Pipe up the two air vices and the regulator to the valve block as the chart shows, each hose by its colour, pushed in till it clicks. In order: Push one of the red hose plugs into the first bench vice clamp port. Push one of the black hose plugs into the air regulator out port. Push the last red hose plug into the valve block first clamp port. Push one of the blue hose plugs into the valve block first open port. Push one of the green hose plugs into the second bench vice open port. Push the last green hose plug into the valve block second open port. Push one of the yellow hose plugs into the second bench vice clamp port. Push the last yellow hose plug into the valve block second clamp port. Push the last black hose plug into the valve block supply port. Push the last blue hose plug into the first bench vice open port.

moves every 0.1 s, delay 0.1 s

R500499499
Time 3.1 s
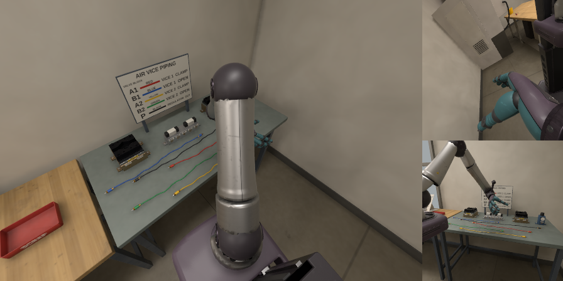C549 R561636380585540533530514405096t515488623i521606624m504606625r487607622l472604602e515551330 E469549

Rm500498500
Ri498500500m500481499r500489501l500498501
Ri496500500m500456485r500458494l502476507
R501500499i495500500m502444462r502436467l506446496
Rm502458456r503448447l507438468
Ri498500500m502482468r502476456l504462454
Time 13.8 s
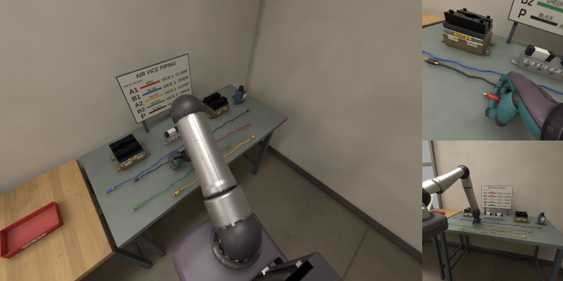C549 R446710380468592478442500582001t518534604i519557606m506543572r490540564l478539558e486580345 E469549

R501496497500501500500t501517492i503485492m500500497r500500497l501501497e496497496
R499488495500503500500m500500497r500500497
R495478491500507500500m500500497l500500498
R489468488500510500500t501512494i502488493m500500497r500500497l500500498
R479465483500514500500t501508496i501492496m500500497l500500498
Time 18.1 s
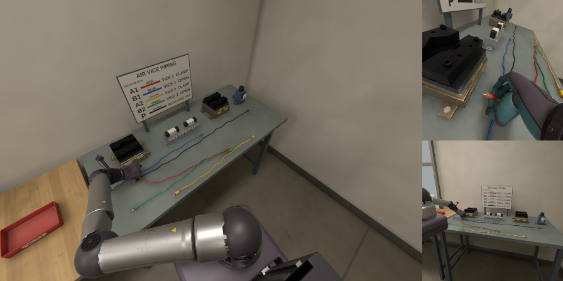C549 R396705370479593529579500561002t518534606i519557608m506546562r490543556l478542550e434627267 E469549

R491499512
R493499509
R495499507500501500500
R496498505
R498498503t502508496i501492495m500499501l501499501
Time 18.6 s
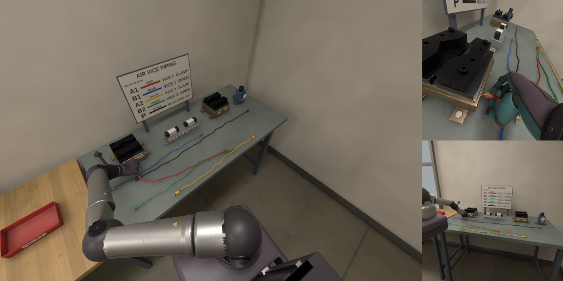C549 R393705374479594528580500560002t518534606i519558608m506546562r490543556l478542550e433628274 E469549

Rt502510495i501490494
Rt503512494i502489493
Rt503513493i502487492
Rt503515492i502486491
Rt503516491i499483488
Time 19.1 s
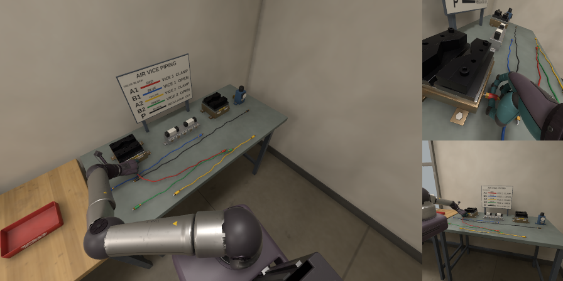C549 R393705374479594528580500559002t518535605i523558608m506545563r490543556l478542551e433628274 E469549

Ri500483489
Rt504518490
Rt505520489i503481488
R499498501t505524485i504478484
R498498503t505525484i505477483
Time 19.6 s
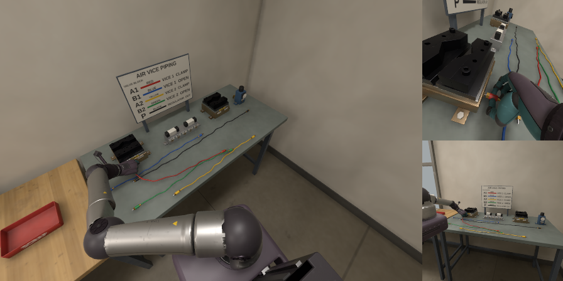C549 R392705374479594528580500560001t517535606i519557607m506545563r490543556l478542551e433628274 E469549

R496499505501501501500
R494499507501503502500t506525484
R493499507503506503500
R492499506504509503500
R493499507505503504500t505524484
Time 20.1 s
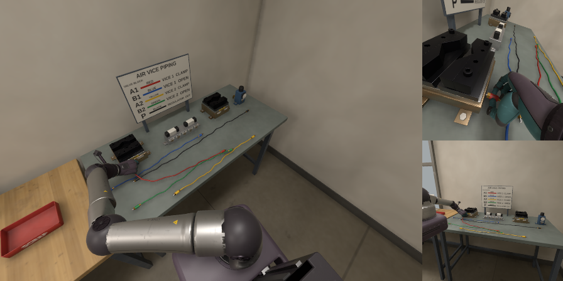C549 R390705376479592532584500555000t516536606i518557608m506545563r490543556l478542551e433630278 E469549

R496500507504495504500
R497498507500489501500
R497497508495488496500
R496496507492495493500
R494495506491503493500
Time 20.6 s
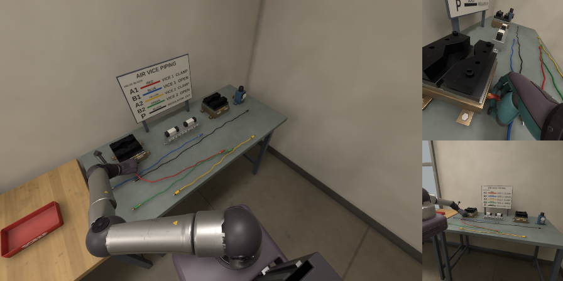C549 R390705377478593529579500561000t515536605i518558608m506545563r490543556l478542551e433629278 E469549

R494496505496508497500
R494497504501509501500
R496498502503504503500
R499498501503498502500e500505490
R501498499501495501500
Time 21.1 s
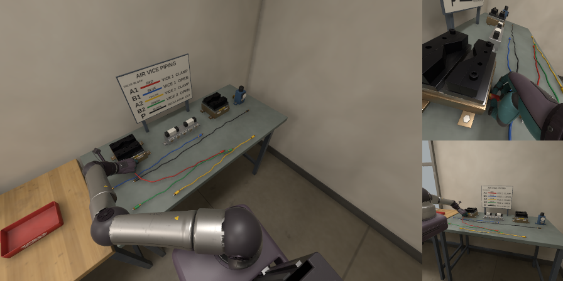C549 R390705376481594529584500555000t514536605i518558608m506545563r490543556l478542551e433630281 E469549

R503499498501495500500
hold
R502498499500498500500
hold
hold
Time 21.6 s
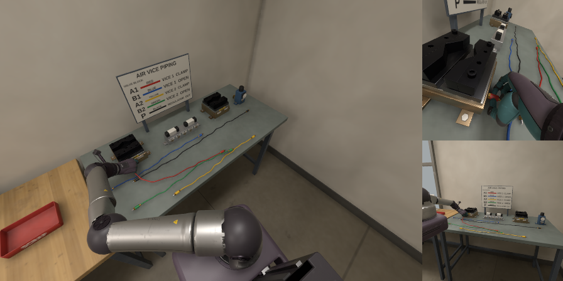C549 R391705375480594529581500558000t515536606i518557608m506545563r490543556l478542551e434629277 E469549

Rt505521486i505479485m500501499l500501500
Rt504517490i504482489m500501498r499501498l500501499
Rt503512493i503487493
Rt501505498i501495498m500499500r500500499
R500499500t500499500i500501500m500499502r501499501l500499501
Rt500497500i500503499
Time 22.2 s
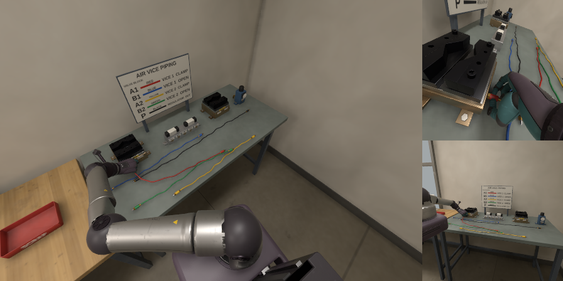C549 R391704375480594529581500559002t515535606i518558609m506545562r490544555l478543550e434629277 E469549

R500499500t500495501i499504499m500500501r500500501
R502492499501502501500t501492502i499507499m500499505r500499502l501499503
R504482497502504502500t502495500i499507499m500498507r500498506
R507470493503507502500t502498499i500503500m500498507r500498504l501498506
R510462490503511502500m500500506r499499506l500499504
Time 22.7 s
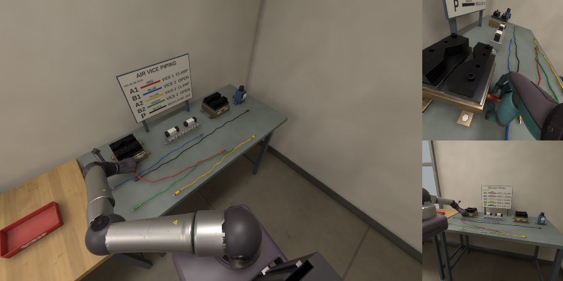C549 R391700375479593531583500556012t517527606i517567607m506543569r491541560l479540554e433627275 E469549

R519461490502516501500m500501504r499499505l500499502
R528464492501520500500m500501503l500500502
R542473499500523500500r500500502
R553481507500525500500r500500501
R561487514500526500500r500500501l501500502
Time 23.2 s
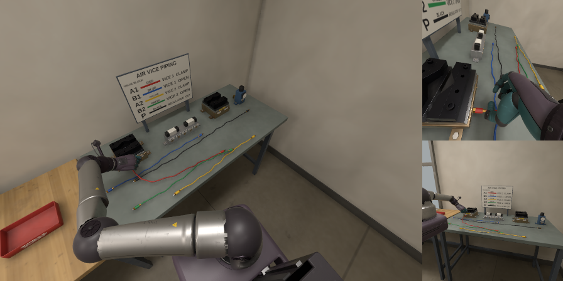C549 R401688373486592536593500536012t517528606i518566608m506543574r490540565l478539558e433621272 E469549

R566492519500527500500e499497517
R569494522500526500500e499499522
R570496524500526500500e500500526
R571497525500526500500e501500531
R570499526500525500500e503500534
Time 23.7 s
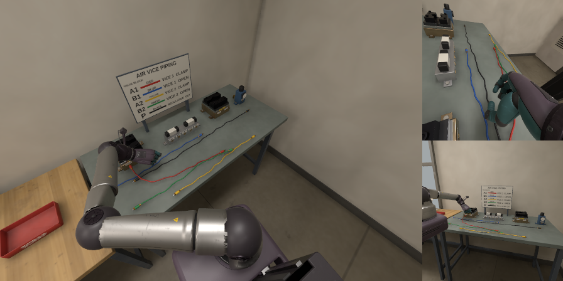C549 R430685382501592539600500497012t517528606i518566608m506543574r490540566l479539559e433618280 E469549

R571500526500525499500e504501539
R571500527500524499500e506501543
R571501527500525500500e509503546
R570501527500524500500
R570502527500524500500
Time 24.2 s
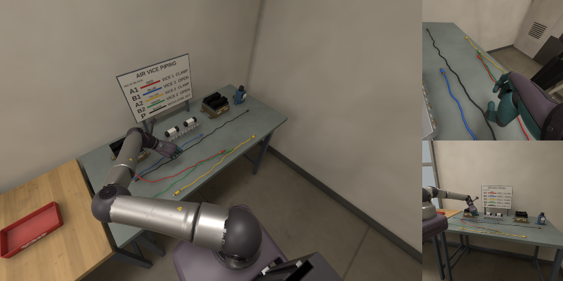C549 R458685393514592536593500463012t517528606i518566608m506543574r490540566l479539559e436618297 E469549

R570503527500524500500
R570505527500524500500
R569507527500524500500e528510558
R563509525500522500500e530511554
R557511522500519500500e530514548
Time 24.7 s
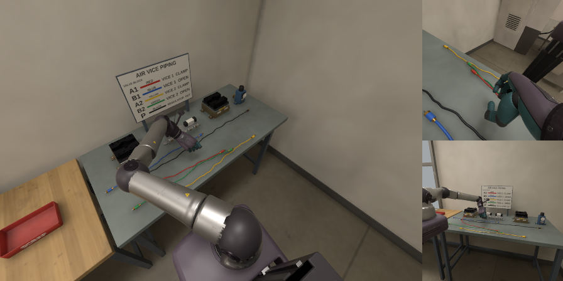C549 R483687402525592530578500437012t517528606i518566608m506543574r490540566l479539559e442620314 E469549

R545515517500515500500e527513538
R534517512500511500500
R521513507500507500500
hold
R505503501
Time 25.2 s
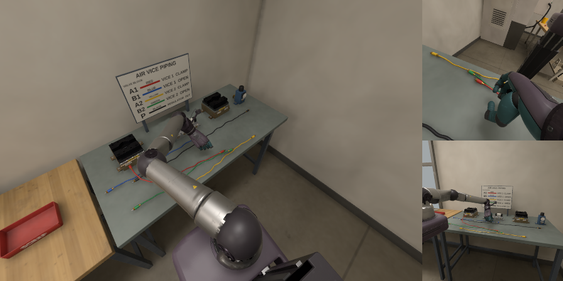C549 R498693408530592525565499424012t517528606i518566608m506543574r490540566l479539559e452625329 E469549

hold
hold
hold
hold
B501496501
B504489502
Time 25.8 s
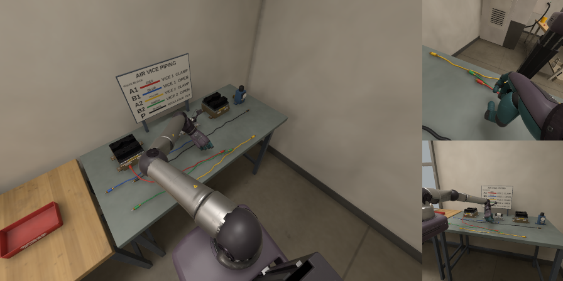C549 R499694408530592525565500424012t517528606i518566608m506543574r490540566l479539559e453625330 E469549

B507480504
B510471506
B513463508
R502499500 B515456510
B517450511
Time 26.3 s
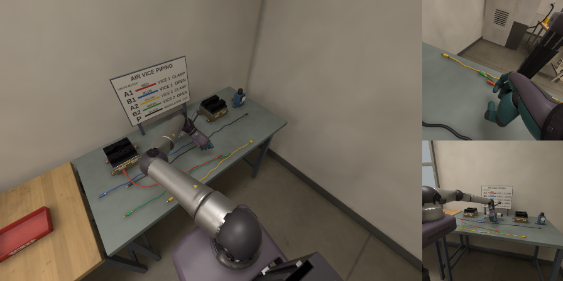C549 R499694408530592525565499424012t517528606i518566608m506543574r490540566l479539559e454625331 E469549

B519444512
B521440513
B523437514
B523435514
B523434514
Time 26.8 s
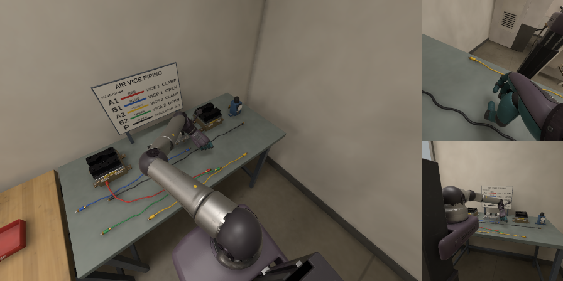C549 R499694408530592525565499424012t517528606i518566608m506543574r490540566l479539559e453625330 E469549

B523434514
B522436514
B521438513
B520442512
B519447511
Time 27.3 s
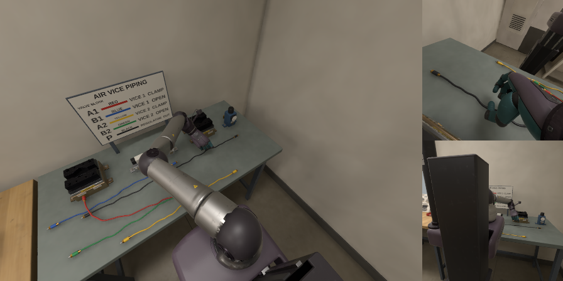C549 R499694408530592525565500424012t517528606i518566608m506543574r490540566l479539559e451625328 E469549

B516454510
B514460509
B511467507
B509475505
B506484504
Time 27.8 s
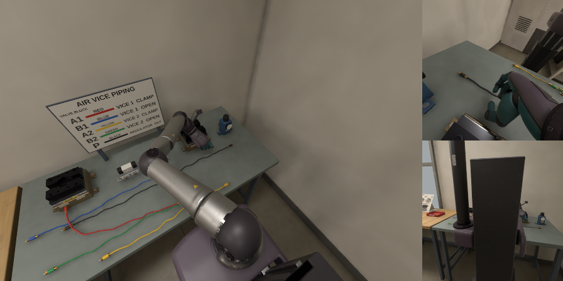C549 R499694408530592525565500424012t517528606i518566608m506543574r490540566l479539559e452625329 E469549

hold
hold
hold
hold
hold
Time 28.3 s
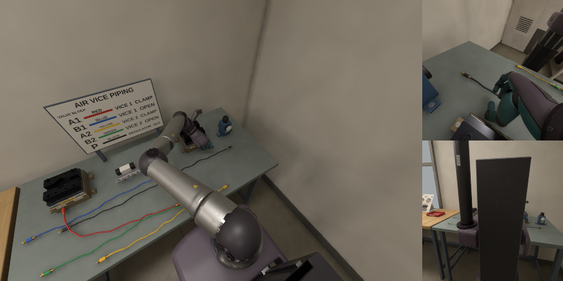C549 R499693408530592525565500424012t517528606i518566608m506543574r490540566l479539559e453625330 E469549

hold
hold
hold
E505501
E526504
E558509
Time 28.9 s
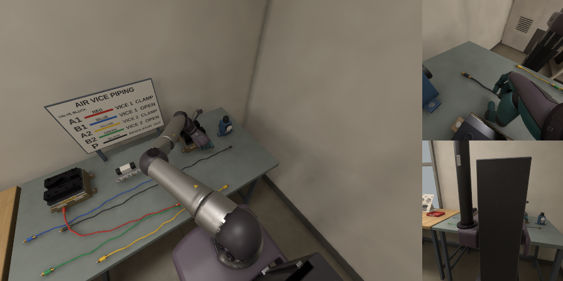C549 R504694408531592524563499422012t517528606i518566608m506543574r490540566l479539559e456625331 E470549

E589514
E605516
E601516
E577512
hold
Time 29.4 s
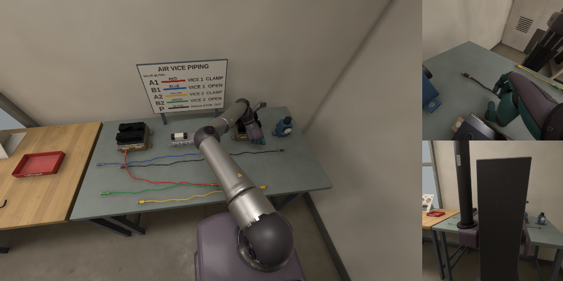C554 R587692387539592507519500402012t517528606i518566608m506543574r490540566l479539559e509623342 E498553

hold
hold
hold
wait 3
R506498496500501500500
R513496492500503500500
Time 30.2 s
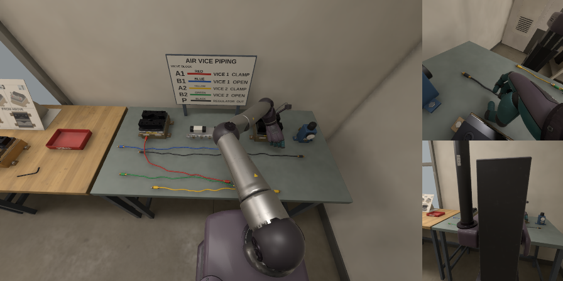C554 R598692381539592504512500401012t517528606i518566608m506543574r490540566l479539559e517623341 E502554

R521494487500504500500
R527493483500505500500
R532493479501506500500
R536493477501508500500
R537496477501508500500
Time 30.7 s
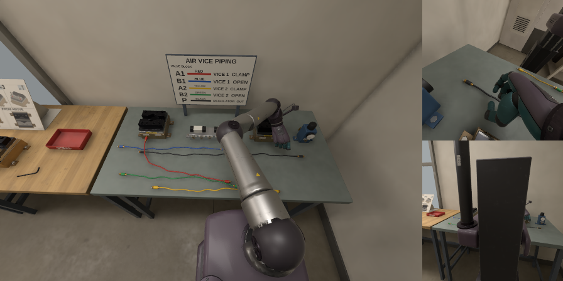C554 R607690376539592502506500400012t517528606i518566608m506543574r490540566l479539559e522621343 E502554

R535499478500507500500
R529506481500506500500
R522510486e517510502
R513509491500503500500
hold
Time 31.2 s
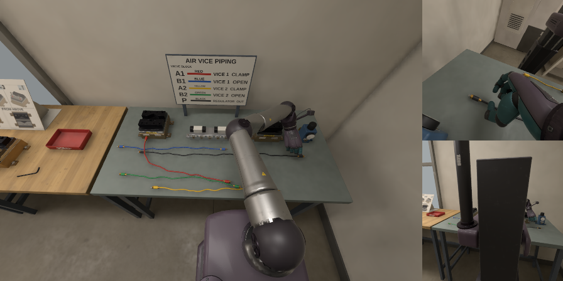C554 R619691368539592499497500400012t517528606i518566608m506543574r490540566l479539559e530623344 E502554

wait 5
R500500499
hold
hold
R506506498
R511513498
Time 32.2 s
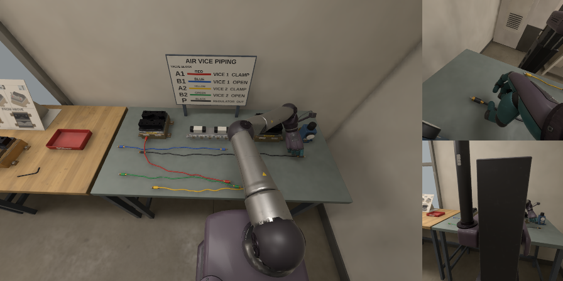C554 R619692368539592498496500400012t517528606i518566608m506543574r490540566l479539559e530624344 E502554

R517520498
R518523498
R518524498500499500500
R515524498
R512522498
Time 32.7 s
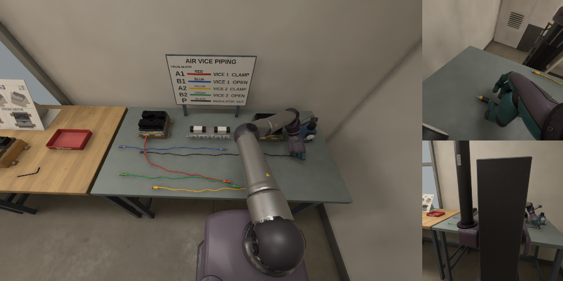C554 R626700367539592498497500400012t517528606i518566608m506543574r490540566l479539559e536628344 E502554

R509520498
R506516499
R503512499
R502508499
hold
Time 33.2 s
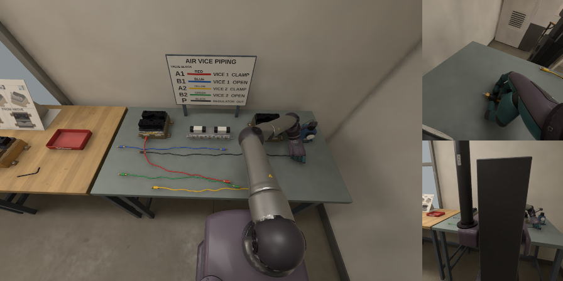C554 R629708367539592498497500400012t517528606i518566608m506543574r490540566l479539559e542633344 E502554

hold
hold
Rt500504501i500495500
hold
hold
Rt500503500i500495500
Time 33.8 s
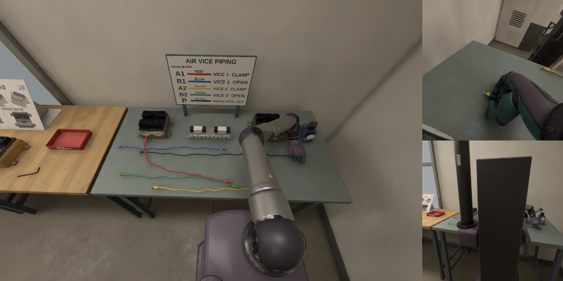C554 R629708367539592499497500400007t517531606i518562608m506543574r490540566l479539559e542633344 E502554

Ri501495500
Rt500502500
Rt500501499i500498499
Rt501508496i501492495m500500498r500500498l500500498
Rt502515492i503487491m500500497r500500497
